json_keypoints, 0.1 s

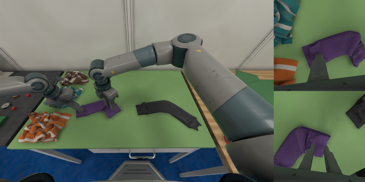R 466 156 863, -1 0 -100, -64 -77 1, 30. L 463 346 831, 7 -30 -95, 23 -92 31, 0. Base. Head 0 48. Camera 134 4 1372, 67 0 -75, 0 -100 0
{"right": {"points": [466.8, 156.1, 982.7, 481.6, 174.9, 862.5, 449.7, 136.5, 862.9]}, "left": {"points": [454.0, 381.8, 944.9, 465.3, 336.8, 833.8, 460.6, 355.2, 827.6]}, "base": [0.0, 0.0, 0.000], "head": [0.001, 0.838]}

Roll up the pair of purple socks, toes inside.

{"right": {"points": [468.7, 170.6, 973.7, 483.8, 189.7, 853.6, 451.9, 151.4, 853.8]}, "left": {"points": [454.0, 381.9, 938.2, 465.5, 336.8, 827.1, 460.8, 355.2, 821.0]}}
